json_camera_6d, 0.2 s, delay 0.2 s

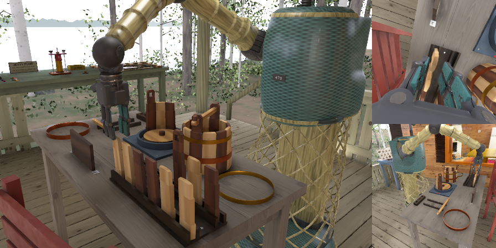R -209 19 904, 2 94 34, 78 -23 58, 34. Base. Camera 1271, 1 -95 -32
{"arm": {"position": [-0.209, 0.019, 0.904], "rotation": [-0.628, -0.252, 0.737, 0.778, -0.233, 0.584], "gripper": 0.034}, "base": [0.000, 0.000, 0.000]}

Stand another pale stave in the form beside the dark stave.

{"arm": {"position": [-0.209, 0.046, 0.913], "rotation": [-0.628, -0.252, 0.736, 0.778, -0.232, 0.584], "gripper": 0.034}, "base": [0.000, 0.000, 0.000]}
